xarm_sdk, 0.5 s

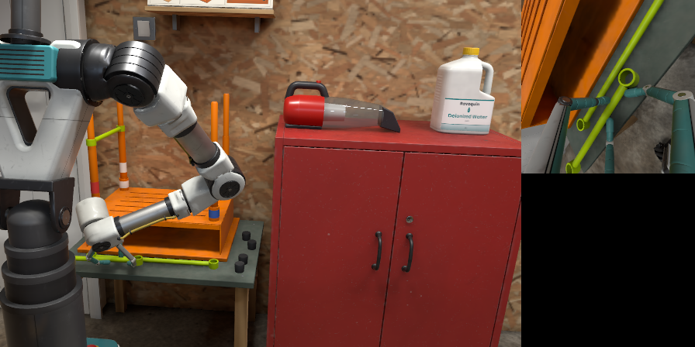R 433 -6 488, 65 3 -76, -76 -1 -65, 40, tips 0 -1 194, 32 22 187, -32 23 187. Base. Camera -821 -520 1154, 96 6 -28, 7 -100 3
arm.set_servo_cartesian([432.6, -6.3, 487.7, -139.2, 0.7, -88.4])
arm.set_gripper_position(195)
arm.move_thumb(0.0, -0.6, 194.5)
arm.move_index(32.4, 21.7, 186.5)
arm.move_middle(-32.4, 23.1, 186.8)
base.move(0.0, 0.0, 0.0)

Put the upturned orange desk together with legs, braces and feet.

arm.set_servo_cartesian([457.4, -46.0, 521.1, -150.6, 16.8, -83.2])
arm.set_gripper_position(199)
arm.move_thumb(0.0, 8.7, 190.6)
arm.move_index(31.4, 16.2, 186.2)
arm.move_middle(-32.2, 17.5, 186.1)
base.move(0.1, 0.0, 0.0)
